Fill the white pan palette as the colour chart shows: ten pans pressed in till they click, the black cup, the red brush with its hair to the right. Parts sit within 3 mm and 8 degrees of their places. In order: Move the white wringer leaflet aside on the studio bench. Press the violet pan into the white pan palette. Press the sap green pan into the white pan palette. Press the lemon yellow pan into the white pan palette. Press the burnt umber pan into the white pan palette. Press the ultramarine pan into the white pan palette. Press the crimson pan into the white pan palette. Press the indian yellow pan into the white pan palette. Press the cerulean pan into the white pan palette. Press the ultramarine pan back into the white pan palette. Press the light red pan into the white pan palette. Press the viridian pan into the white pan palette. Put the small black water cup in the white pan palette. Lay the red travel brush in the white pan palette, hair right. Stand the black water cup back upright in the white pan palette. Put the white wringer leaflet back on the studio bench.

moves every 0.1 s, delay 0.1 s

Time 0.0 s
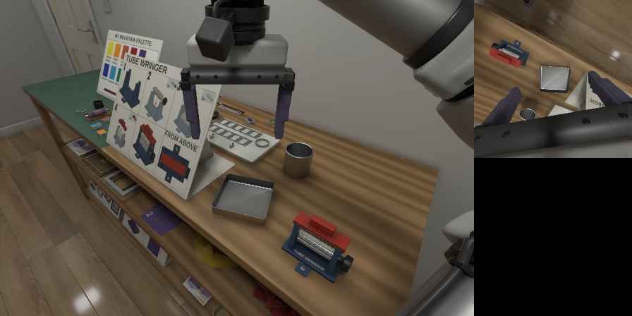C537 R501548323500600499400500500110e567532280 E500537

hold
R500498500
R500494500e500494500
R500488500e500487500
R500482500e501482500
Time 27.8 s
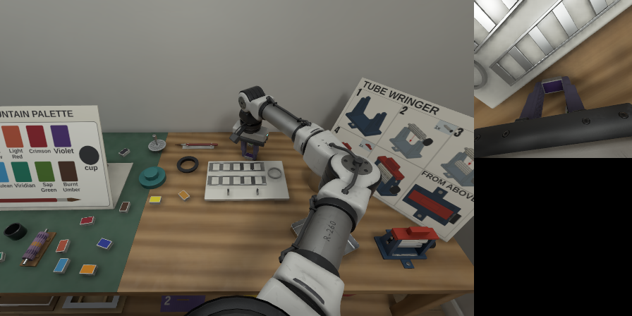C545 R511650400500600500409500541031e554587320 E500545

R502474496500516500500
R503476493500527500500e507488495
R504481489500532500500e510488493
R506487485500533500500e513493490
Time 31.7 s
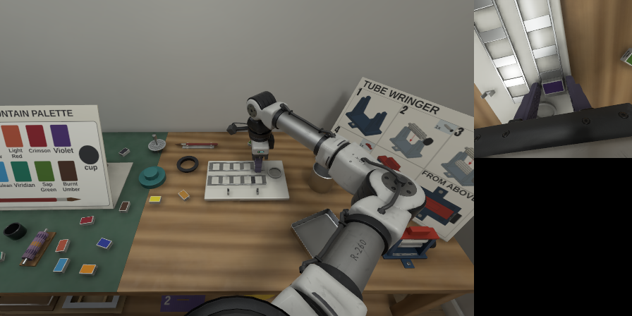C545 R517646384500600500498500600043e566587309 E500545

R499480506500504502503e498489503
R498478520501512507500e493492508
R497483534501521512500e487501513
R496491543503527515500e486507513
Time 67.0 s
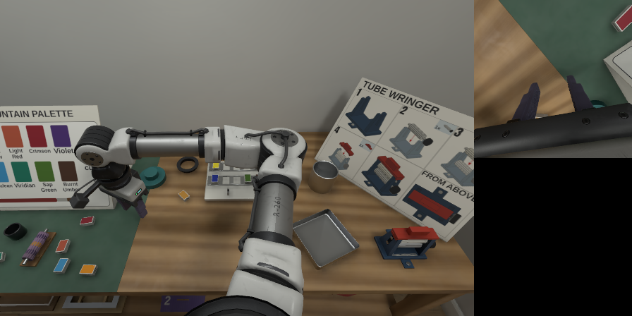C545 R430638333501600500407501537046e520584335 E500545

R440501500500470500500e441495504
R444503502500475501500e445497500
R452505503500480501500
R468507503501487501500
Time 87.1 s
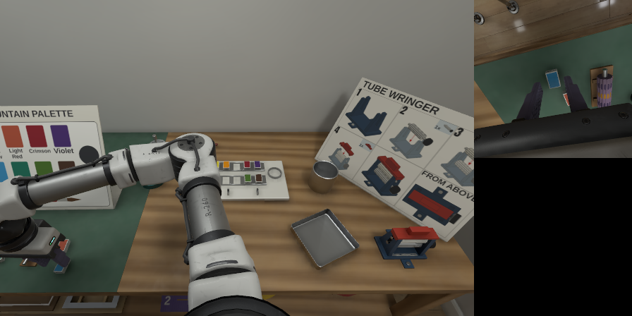C545 R394645302500600500400500501037e479587334 E500545

R501511500e501501500
R500508500
hold
hold
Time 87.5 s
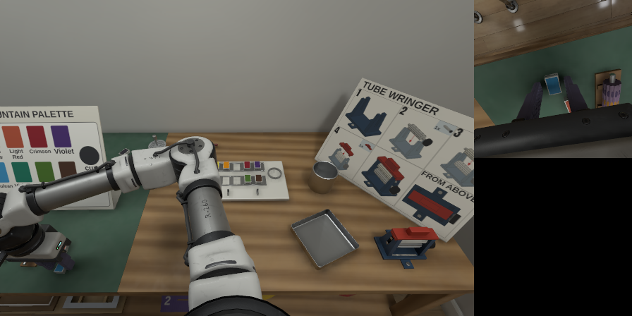C545 R394650303500600500400500501037e479589334 E500545

R500500500500500500463
hold
hold
hold
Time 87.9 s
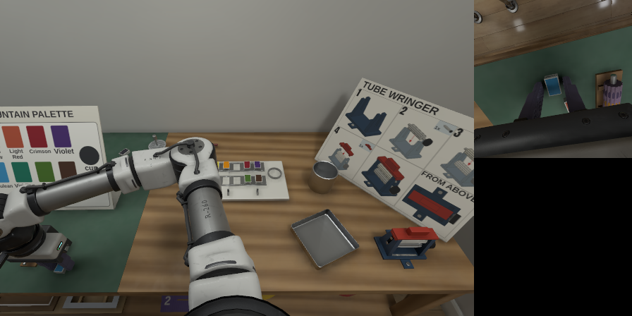C545 R394651303500600500400500501026e479589334 E500545

hold
hold
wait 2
R501489500
R504477502
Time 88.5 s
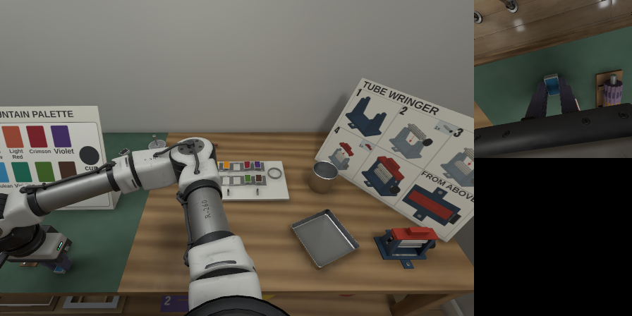C545 R394650303500600500400500501020e479589334 E500545

R516471511
R529472520
R542480529e546489507
R550490533e557494505
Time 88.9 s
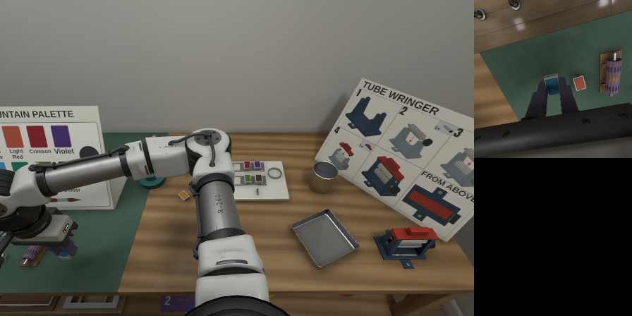C545 R403639309499600500400499501020e487585336 E500545

R553496536e560496501
R553499536500499499500
R553500536
R553500535
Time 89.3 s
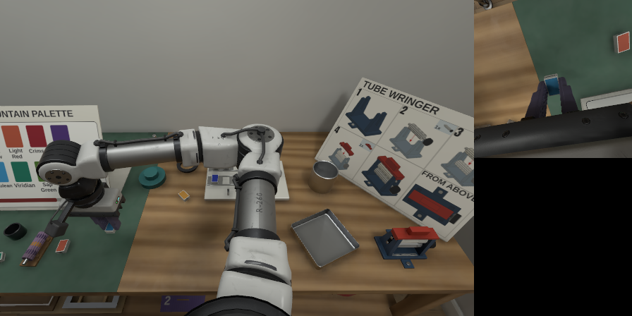C545 R425637324499600500400499500020e512583336 E500545

R553500535e552498486
R553500536e549498483
R553500536500500499500e546498481
R553500536
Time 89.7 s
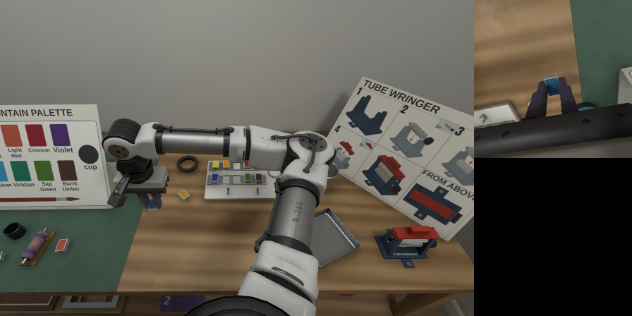C545 R448636339499600500400499500020e535584330 E500545

R553501535500499499500
R553500535
R553501535e529498480
R552501535e527497480
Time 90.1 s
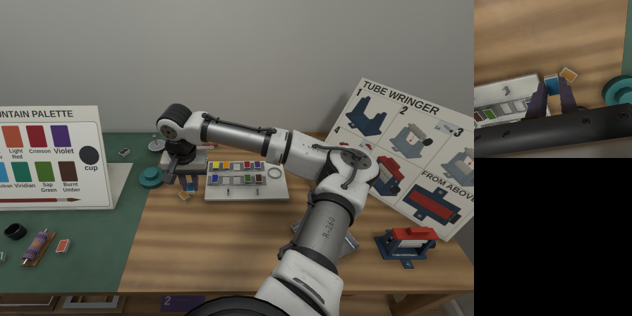C545 R470637354500600500400500499020e552584321 E500545

R549503532e521500483
R542507528e514502488
R528513519e509503492
R514514510e504505496
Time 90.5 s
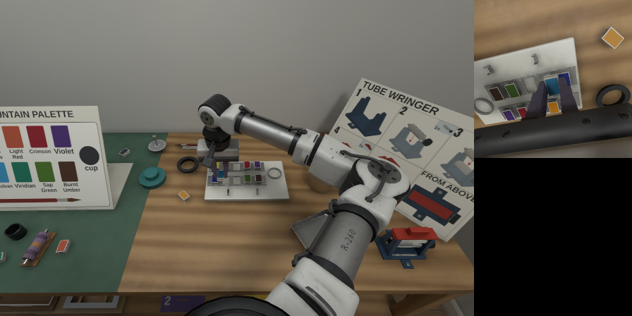C545 R489639367500600500400500499020e561584314 E500545

R505510503
hold
hold
hold
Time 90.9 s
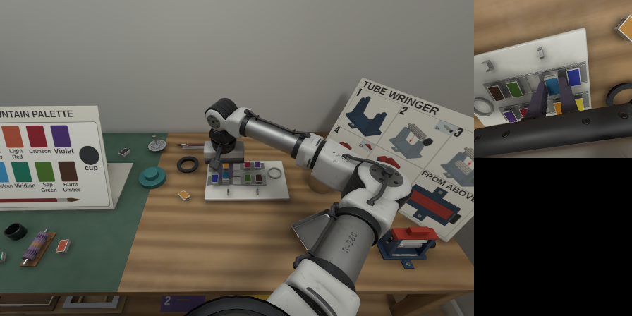C545 R491643369500600500400500499020e562586313 E500545

R499503500
R499506500
R500507500
R500506500
R500507500
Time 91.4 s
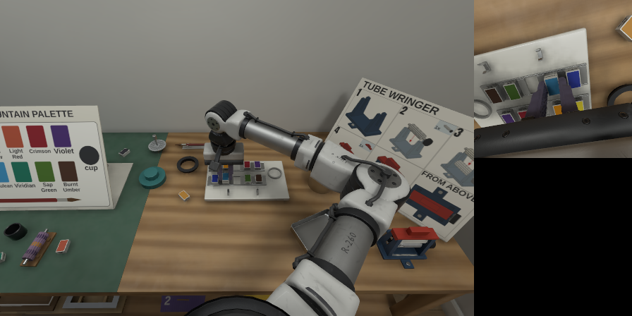C545 R491645369500600500400500499020e562587313 E500545

R500507500
R500507500
R500509500
hold
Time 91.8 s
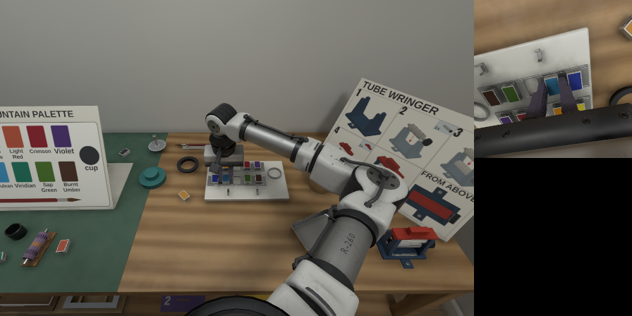C545 R491646369500600501400500499020e562588313 E500545

R500509500
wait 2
R499505500
R499502500499500500510
R499502500499500500506
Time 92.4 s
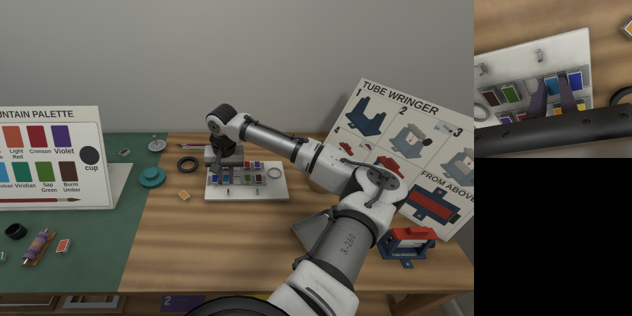C545 R491646369500600500400500499020e562588313 E500545

hold
hold
R499501500
hold
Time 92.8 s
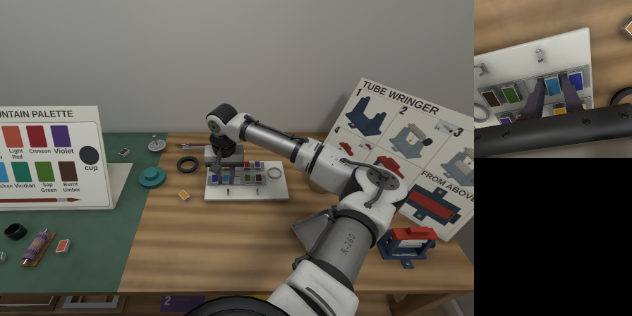C545 R491647369500600500400500499027e562588313 E500545

hold
hold
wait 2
R499490499500499500500
R495481497500498500520
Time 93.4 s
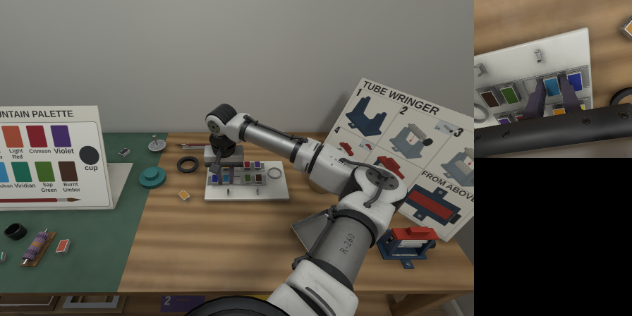C545 R491647369500600500400500499026e562588313 E500545

R480479490500493500500e492487508
R465482483500487500500e486488513
R453489477500482500500e480494517
R448495473500479500500e474497520
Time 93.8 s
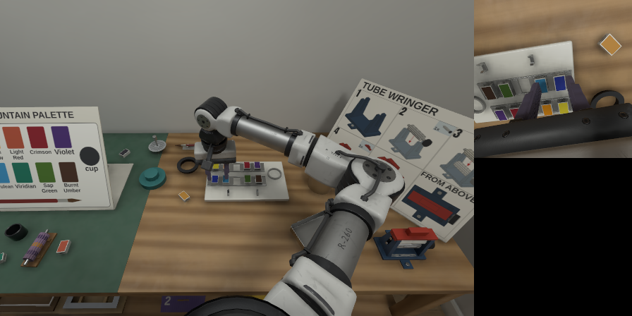C545 R483640365500600500401500488046e559584316 E500545

R445498472500476500500e468499522
R444500472500473500500e465501522
R444500472500472500500e461499522
R445500471500471500500e460500520
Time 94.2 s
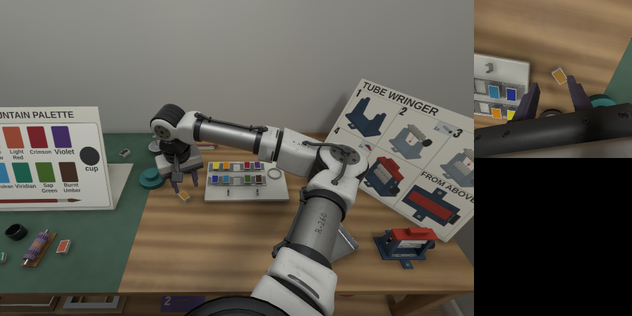C545 R460638353500600500411500455046e546584325 E500545

R445500471500470500500e455499519
R445500471500470501500e452498517
R445500472500470500500e450499514
R445499472499471500500e447500512
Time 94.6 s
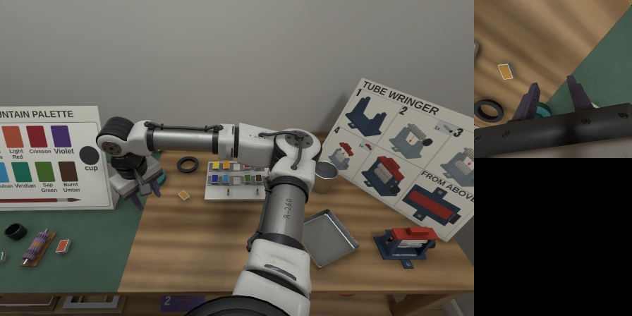C545 R437637340500600500439500421046e527582333 E500545

R444500471500472500500e446499508
R445502471500473500500e444502504
R445499472500474501500e444497501
R447502471500476501500e444499497
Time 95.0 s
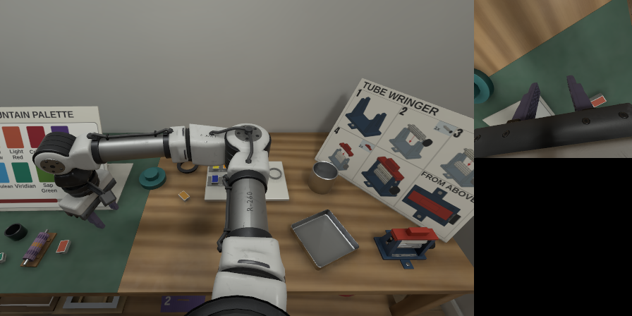C545 R414639328501600500477500403046e503584337 E500545

R451502474500480500500e449502494
R457504477500484500500e455500492
R471510484500489501500
R484512492500494501500
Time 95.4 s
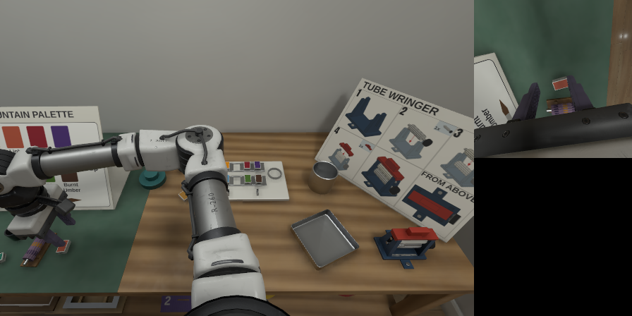C545 R393639317501600500508500400046e481582335 E500545

R494508498
hold
hold
hold
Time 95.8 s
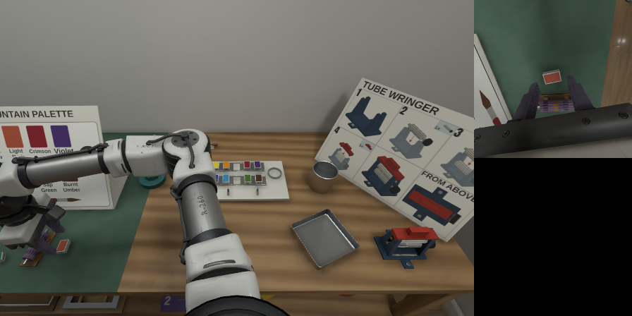C545 R388642315500600500513500401046e477584334 E500545

R500508501
R499515501
R499517501
R500514500
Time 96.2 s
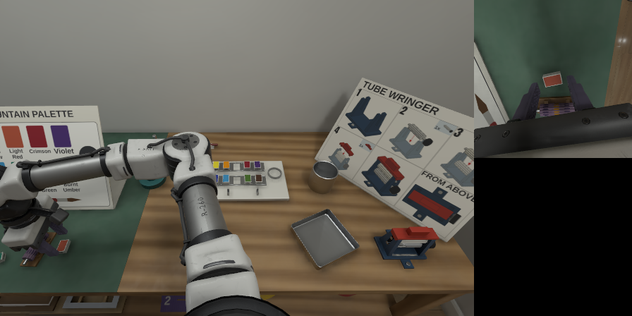C545 R388646315500600500513500401046e477586333 E500545

R500511500
R500508500
hold
hold
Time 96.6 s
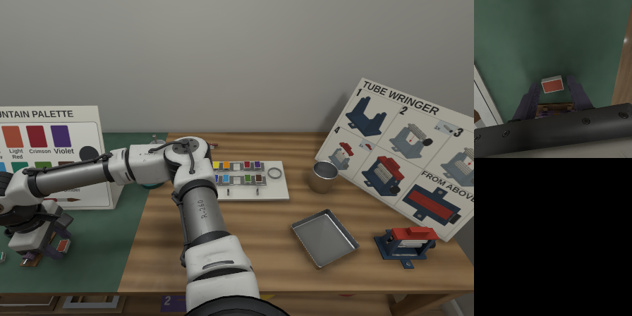C545 R388650315500600500513500401046e477588333 E500545

R500500500500499500460
R500500500500499500460
R500500500500500500460
hold
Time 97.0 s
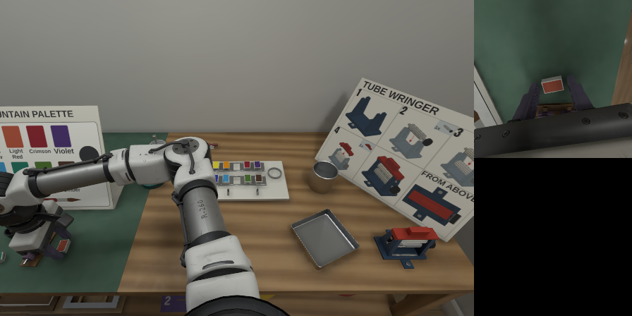C545 R388650315500600500514500401046e477589333 E500545

hold
R500500500500500500468
hold
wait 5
R501489501
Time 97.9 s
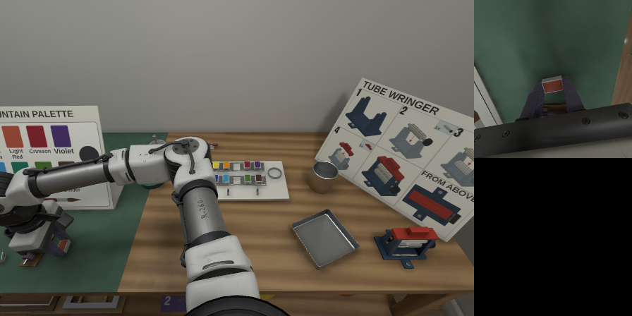C545 R388650315500600500514500401031e477589333 E500545

R504478502e503486502
R516471510500501500500e516483505
R531471519e532484508
R544480527500501500500e547489509
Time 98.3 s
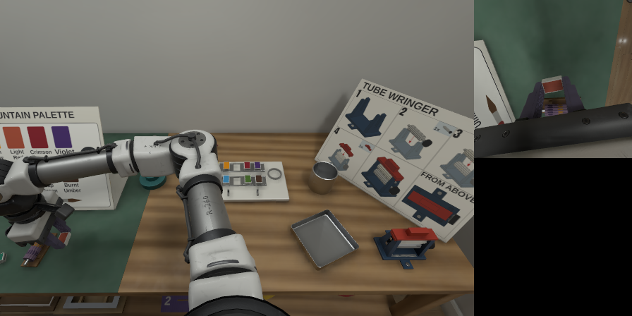C545 R393642318500600500513500401031e480585334 E500545

R551490531
R553496533499502499500
R554499533e556501499
R555500533500502499500e554498496
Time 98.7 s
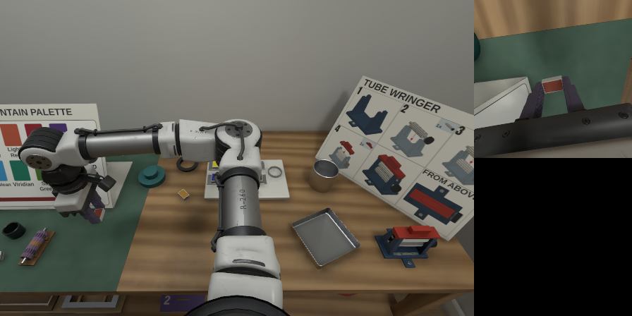C545 R414636331500600500511500401031e502581337 E500545

R555500534e553498492
R555501533500502500500e551503489
R554499534500502500500e547500487
R554502533500502499500e545500485
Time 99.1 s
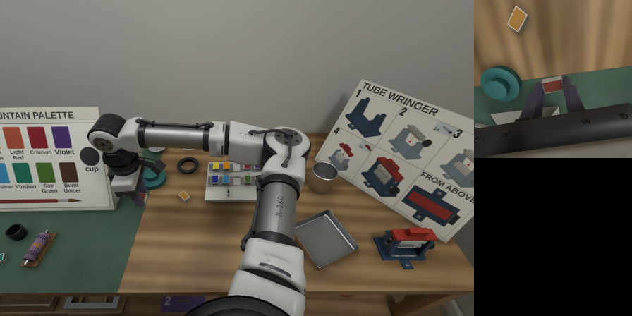C545 R437638345499600500508500400031e525583334 E500545

R554500533500502499500e540499484
R555500533500502499500e537500483
R555499533500502500500e535498482
R555500533500502500500
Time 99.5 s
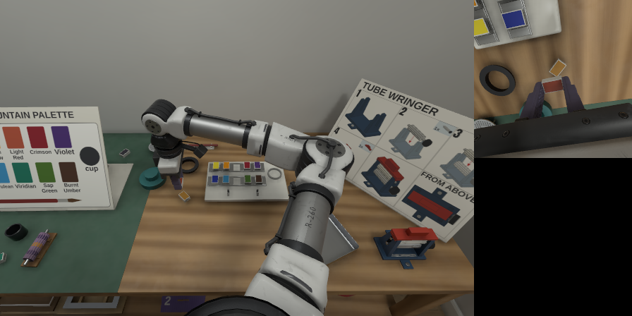C545 R461637360500600500506500400031e542583327 E500545

R554500533500502499500
R554500533500502499500e523499484
R554501532e518498487
R550504530500501500500e515501488
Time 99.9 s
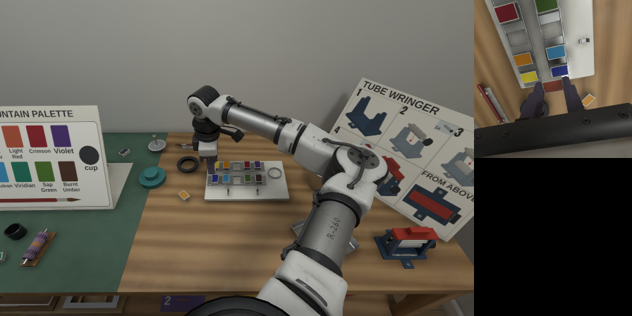C545 R484637374500600499503499400031e554583320 E500545

R543508526e511504491
R528512517501501499500e506505495
R514515508501501499500e503507497
R504509503e501502499
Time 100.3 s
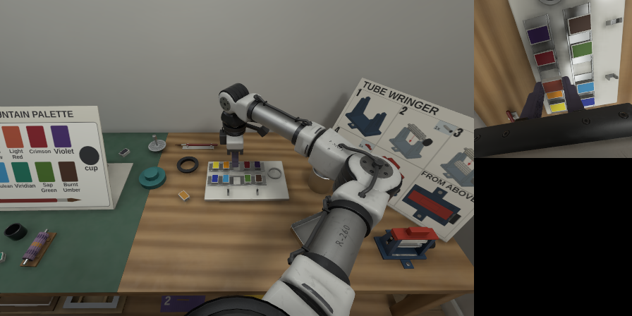C545 R499641383500600500502500400031e559584316 E500545

R501504501
hold
hold
R499502500
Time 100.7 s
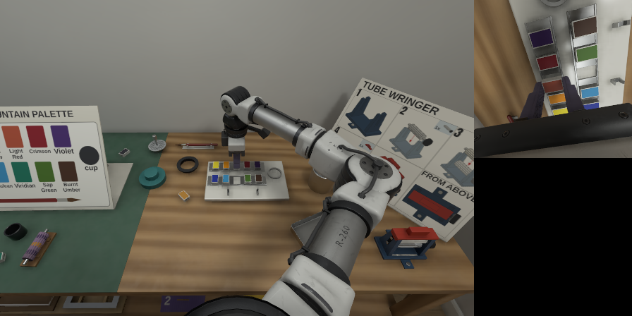C545 R500643384500600500501500400031e559584316 E500545

R499505500
R500507501
R500507501
R500507500
